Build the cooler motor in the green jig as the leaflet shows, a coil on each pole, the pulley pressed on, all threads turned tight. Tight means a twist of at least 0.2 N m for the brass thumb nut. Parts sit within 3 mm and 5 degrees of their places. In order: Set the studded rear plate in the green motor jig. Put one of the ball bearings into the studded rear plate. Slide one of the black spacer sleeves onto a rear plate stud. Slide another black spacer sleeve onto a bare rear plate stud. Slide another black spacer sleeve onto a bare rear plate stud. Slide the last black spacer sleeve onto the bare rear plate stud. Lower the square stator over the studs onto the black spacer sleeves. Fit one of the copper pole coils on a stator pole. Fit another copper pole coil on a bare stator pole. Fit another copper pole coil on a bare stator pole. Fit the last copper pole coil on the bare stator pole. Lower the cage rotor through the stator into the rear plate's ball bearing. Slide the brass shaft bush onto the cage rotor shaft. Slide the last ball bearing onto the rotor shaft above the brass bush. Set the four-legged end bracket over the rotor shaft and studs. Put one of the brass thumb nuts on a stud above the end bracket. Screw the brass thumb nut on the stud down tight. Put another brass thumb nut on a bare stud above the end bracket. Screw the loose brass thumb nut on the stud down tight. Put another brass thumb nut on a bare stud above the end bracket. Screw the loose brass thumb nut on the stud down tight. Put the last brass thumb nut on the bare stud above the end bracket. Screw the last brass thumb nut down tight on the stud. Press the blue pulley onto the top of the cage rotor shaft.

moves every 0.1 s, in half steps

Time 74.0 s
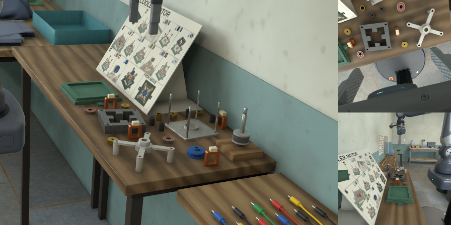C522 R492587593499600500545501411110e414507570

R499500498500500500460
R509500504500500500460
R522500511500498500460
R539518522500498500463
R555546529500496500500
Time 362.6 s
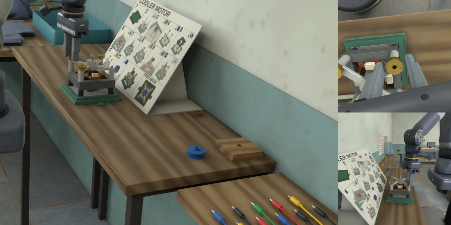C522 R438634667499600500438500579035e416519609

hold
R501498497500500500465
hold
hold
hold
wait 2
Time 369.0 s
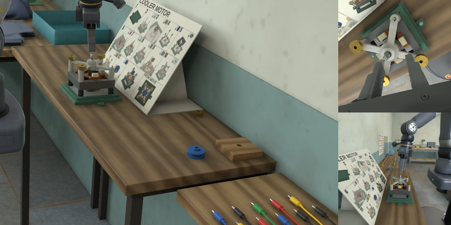C522 R455621656504599515518514403036e416511592

R540498453510466490500
R540500453509466488500
R539498451508466486500
R538498452507466487500
R538498452508466486500
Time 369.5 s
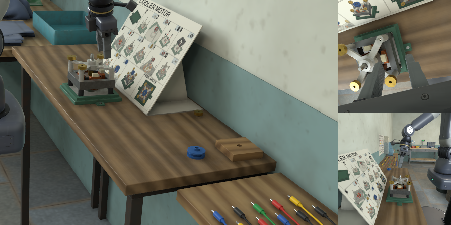C522 R466621643508596526550519415036e416509583

R538498452508466486500
R539498454507468484500
R543498454507468484500
R546498454507468483500
R549500457507466483500
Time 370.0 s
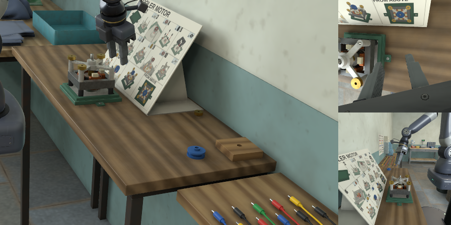C522 R478621631512592537575516436036e418509578

R554500461507468483500
R560498465506468481500
R566498471507468480500
R573498478506472481500
R588498486505478484500
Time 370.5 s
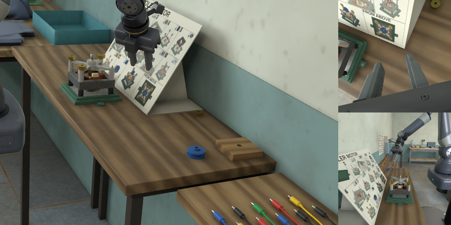C522 R495621623515587547592505462036e429511576

R595498498503486489500
R600500511
R604502523
R600506529
R598514533
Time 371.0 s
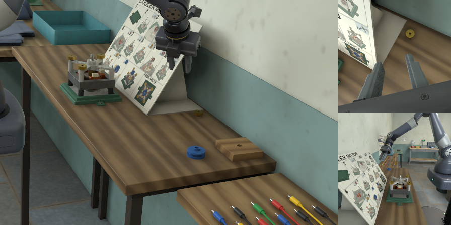C522 R522621627515586549595502468036e448521579

R587532539
R571552543
R541574546
R514588542
R501592538
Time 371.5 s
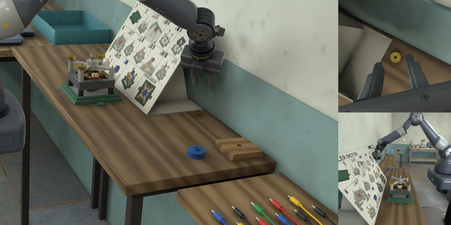C522 R538635637515586549595502468036e464538587

R499586532
R499566519
R497546506
R497520499
hold
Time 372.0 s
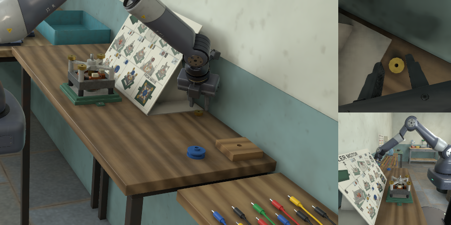C522 R538654643516586549595501468036e470547592

hold
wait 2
R500498500
R500496500
hold
hold
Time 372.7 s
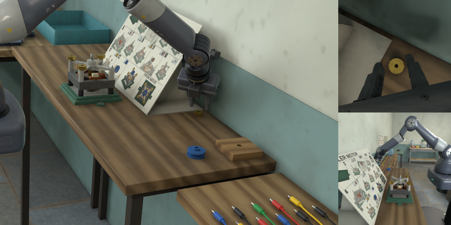C522 R538653643516586549595501467036e470547592

hold
R497512499
R497524499
R497524499
R499516498
R499508498
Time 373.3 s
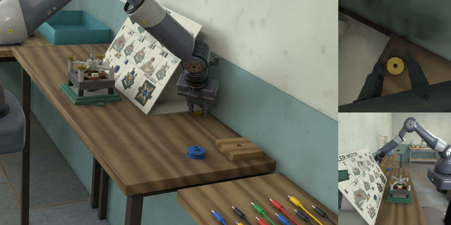C522 R538658643516586549595501467036e471550592

R499502498
hold
hold
R499500498500498500464
hold
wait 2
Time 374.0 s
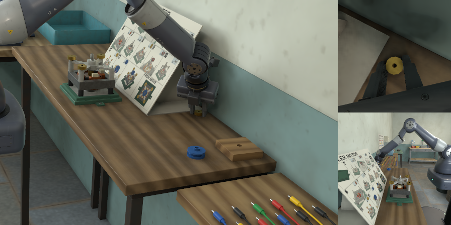C522 R538659643515586549595501468026e472550592

hold
hold
R498488496
R497474490
R494460472
R492450448
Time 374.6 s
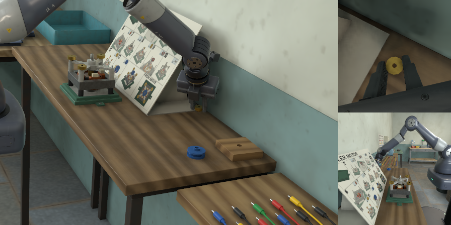C522 R537653639515586549595501468026e470547590

R479444436
R461438437500496500500
R438436450497490499500
R422436463497482499500
R413440475498478501500
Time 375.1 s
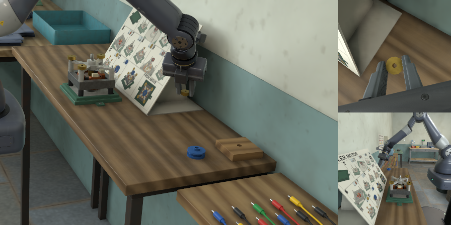C522 R523636626512586550597500477026e458530581

R409442484497478504500
R407446496498478501500
R402452513498476501500
R403462531499476503500
R412474551501480502500
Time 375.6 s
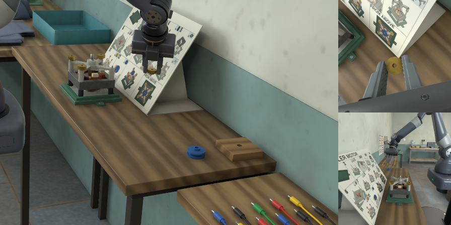C522 R498624629500587550600501497026e440517579

R417482566502480499500
R425490575500480500500
R427496579501482502500
R429498582503482501500
R433504578503484501500
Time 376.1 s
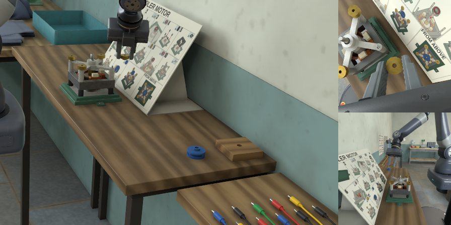C522 R478623649492586550599501515026e431514586

R438514570503486501500
R454526550503492501500
R477532524
R496526505
R501512497
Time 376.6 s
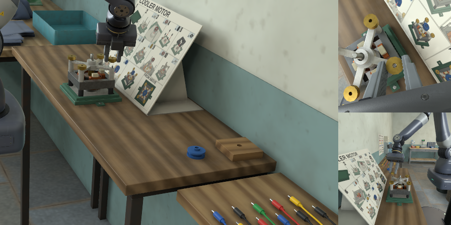C522 R470629658489586550598501519026e432517593

R501502497
hold
hold
R501504497501498502500
R501510497499498503500
R501512497
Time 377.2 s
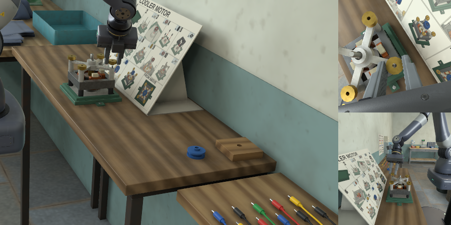C522 R470631658488586550598502520026e433518593

R499508498
R499506498
R499506498
hold
hold
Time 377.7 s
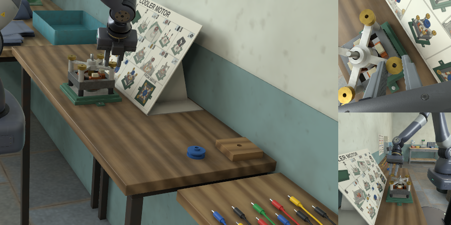C522 R470633658488586550598502520026e434518594

R499500498500500500510
R499500498500500500509
hold
hold
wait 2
R499500498495500498500
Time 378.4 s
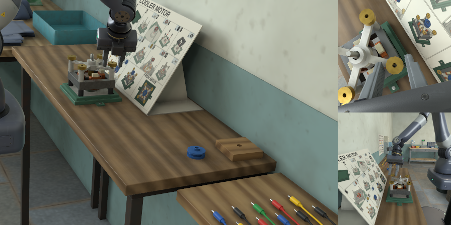C522 R470633658488586550598502520035e435518594

R499500498489500497500
R499500498482500496500
R499500498475500496500
R501500497471500493500
R500500496468500492500
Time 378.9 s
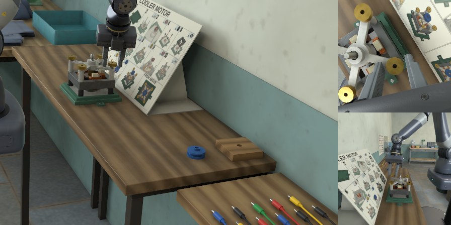C522 R470633658492594533598502520035e432518597

R500498496468500492500
R501498497471500493500
R501498497471500493500
R500498496474500494500
R501498497481500494500
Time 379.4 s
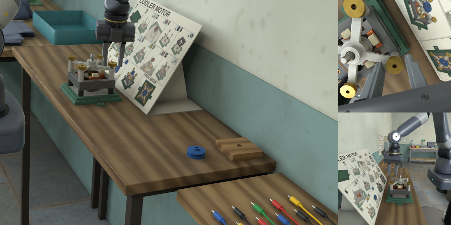C522 R470633657498600506598501520035e430521604

R499498498489500497500
R499498498495500498500
hold
hold
R499500498500500500465
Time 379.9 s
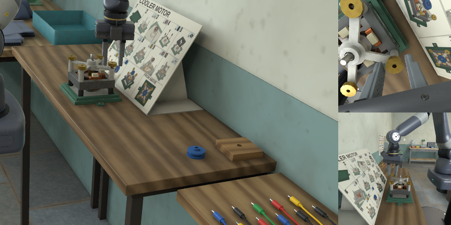C522 R470633657500600500598500520035e430521606

hold
hold
hold
R499498498500522500500
R499500498500564500500
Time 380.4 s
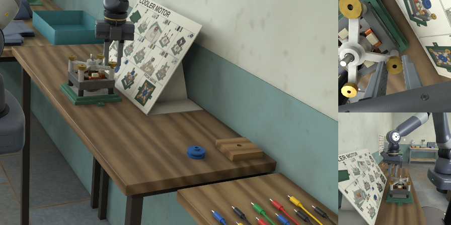C522 R470633657500600500599500514026e430521606

R499500498501592502500
R499500498501598502500
R499500498500602500500
R499500498500602500500
R499500498500602500500
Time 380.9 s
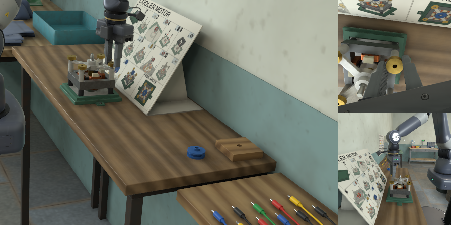C522 R470633657499600500571500430026e430522606

R499500498500600500500
R499500498500600500500
R499500498500600500500
R499500498502600499500
R499500498502602499500
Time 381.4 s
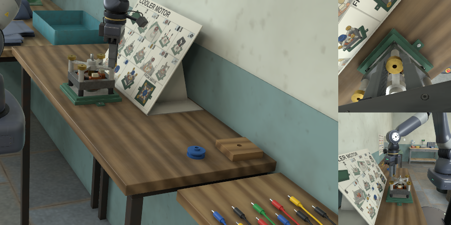C522 R470633657499600500495499400026e430522606

R499500498500604500500
R499500498500602500500
R499500498500600500500
R499500498500602500500
R499500498502600499500
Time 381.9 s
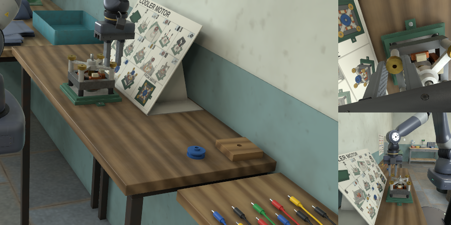C522 R470633657499600499410499455026e430522606

R499500498502600499500
R499500498500600500500
R499500498500602500500
R499500498500580500500
R499500498500540500500
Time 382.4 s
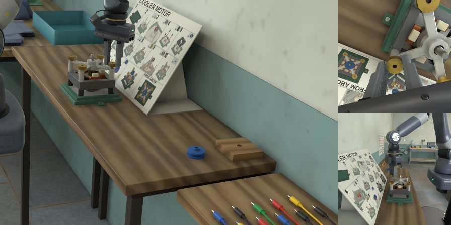C522 R470633657499600500409499541026e430522606

hold
hold
R499500498500500500510
R499500498500500500509
hold
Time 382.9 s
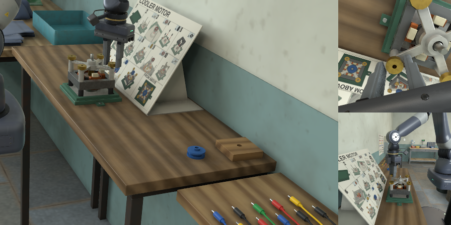C522 R470633657499600500411499545035e430522606

hold
R501498497500492500500
R501498497500452500500
R499496498502412499500
R499496498502394499500
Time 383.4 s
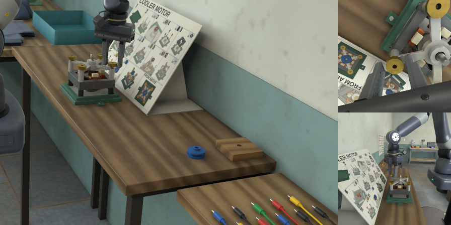C522 R470633657499600500401499513035e430521606

R499498498500390500500
R499500498500388500500
R499500498500388500500
R501498497500388500500
R501498497500388500500
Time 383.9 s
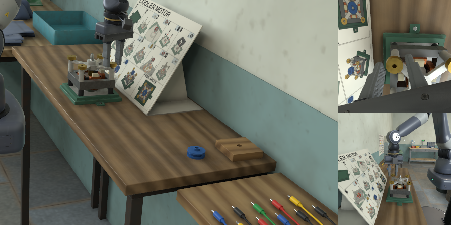C522 R470633657499600500438500422035e430521606

R499498498500388500500
R499498498500390500500
R499498498500388500500
R499500498500390500500
R499500498500390500500
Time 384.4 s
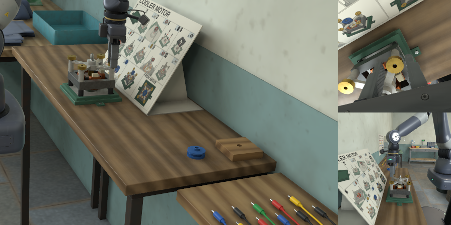C522 R470633658499600500537500407035e430521606

R499498498500388500500
R501498497500388500500
R501498497500390500500
R499500498500390500500
R499498498500390500500
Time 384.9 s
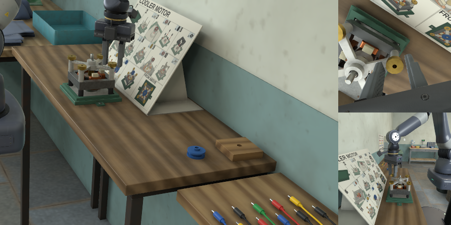C522 R470633658499600500599501484035e430522606

R499498498500388500500
R501498497500388500500
R499500498500390500500
R499500498502392499500
R499498498502390499500
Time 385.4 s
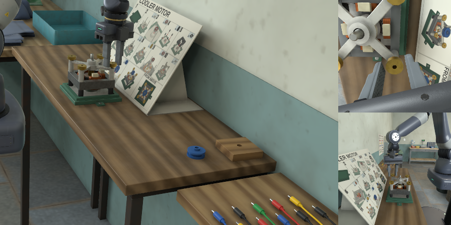C522 R470633658499600500563501578035e430522606

R501498497500390500500
R501498497500388500500
R499498498500390500500
R498498496500390500500
R499500498500398500500
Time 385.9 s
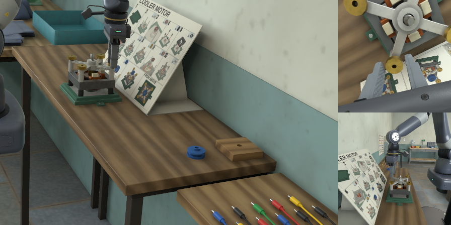C522 R470633657499600500464500593035e430522606

R501498497500436500500
R499498498
hold
hold
R501498497502500499465
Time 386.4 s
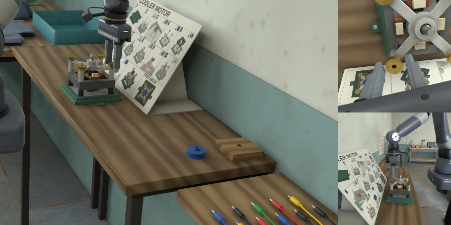C522 R470633658499600499440500580035e430522606

hold
hold
R499500498
R499500498500508500500
R499500498500546500500
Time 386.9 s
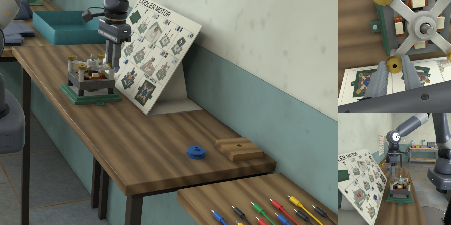C522 R470633657500600500444500583024e430521606

R499500498500588500500
R499500498500608500500
R499500498501610502500
R499500498501612502500
R499500498500612500500
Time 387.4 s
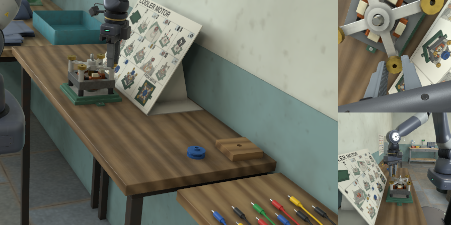C522 R470633657499600500540500592024e430521606

R499500498500610500500
R499500498500610500500
R499500498500612500500
R499500498500610500500
R499500498500610500500
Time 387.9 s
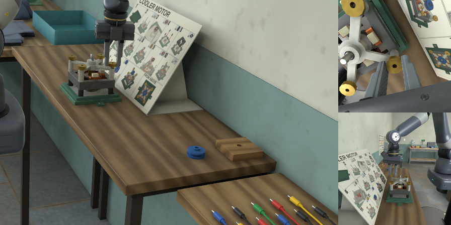C522 R470633657499600500599501511024e430522606

R499500498500612500500
R499500498502610499500
R499500498502610499500
R499500498500610500500
R499500498500612500500
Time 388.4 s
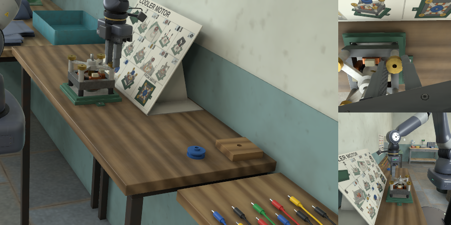C522 R470633657500600500560500420024e430522606

R499500498500612500500
R499500498500612500500
R499500498502612499500
R499500498502612499500
R499500498501610502500
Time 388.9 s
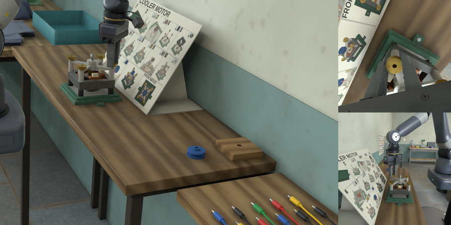C522 R470633657499600500462499408024e430521606

R499500498501610502500
R499500498500612500500
R499500498500612500500
R499500498502612499500
R499500498500612500500
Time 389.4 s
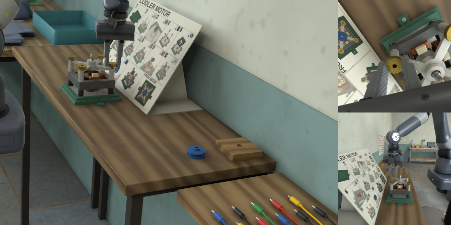C522 R470633657499600500401499487024e430522606

R499500498500610500500
R499500498500604500500
R499500498500568500500
hold
hold
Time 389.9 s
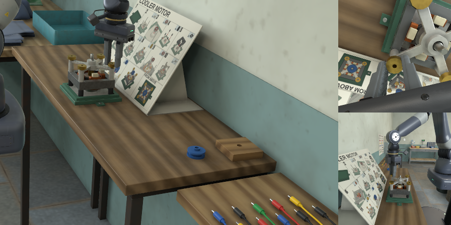C522 R470633657499600500411499545024e430522606

hold
R499500498500500500511
hold
hold
hold
R501498497502474499500
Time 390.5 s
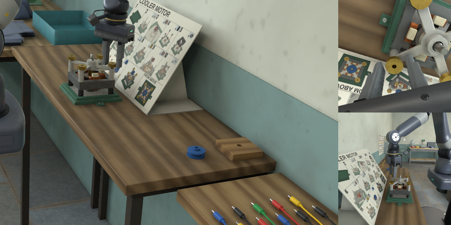C522 R470634657499600500411499545035e430522606

R501498497502430499500
R499498498500402500500
R499500498500392500500
R499500498500390500500
R498498496500390500500
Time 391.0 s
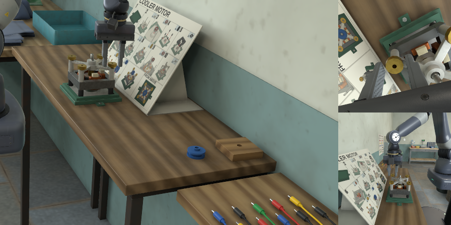C522 R470634657499600500407499463035e430522606

R499498498500388500500
R501498497500388500500
R501500497500390500500
R499498498500390500500
R499498498500390500500
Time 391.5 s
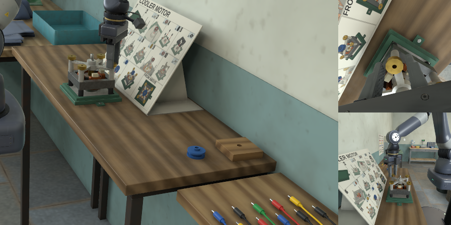C522 R470634657499600500486500401035e430522606

R499498498502388499500
R501500497500388500500
R501498497500388500500
R499498498500388500500
R499498498500390500500
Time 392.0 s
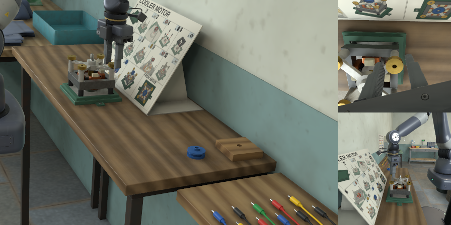C522 R470633657499600500578501437035e430522606

R499500498500388500500
R499500498500390500500
R499498498500392500500
R499498498500388500500
R501498497502388499500
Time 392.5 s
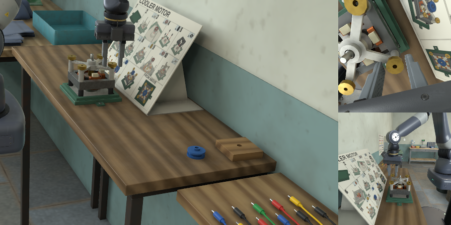C522 R470634657499600500593501537035e430522606

R501498497502390499500
R499498498500390500500
R499500498500390500500
R499500498500388500500
R501498497500388500500
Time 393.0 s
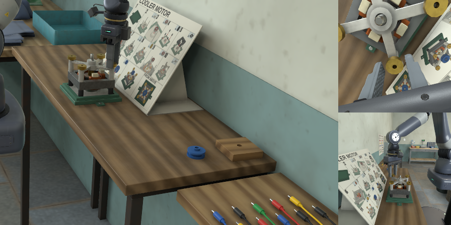C522 R470634657499600500515500599035e430522606

R499498498502392499500
R499498498502390499500
R499498498500414500500
R501498497500456500500
hold
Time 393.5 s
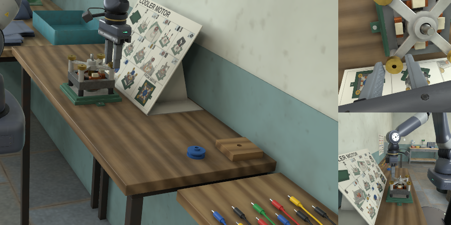C522 R470633658499600500440500580035e430522606

hold
hold
R499500498500502500465
hold
hold
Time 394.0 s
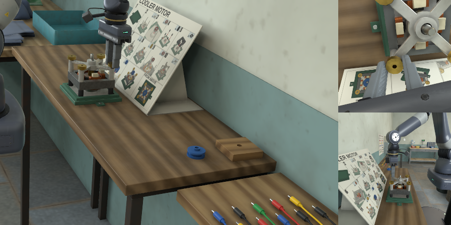C522 R470634657499600500440500580026e430522606

hold
R499498498500512500500
R499498498500534500500
R498498496500550500500
R496498497500556500500
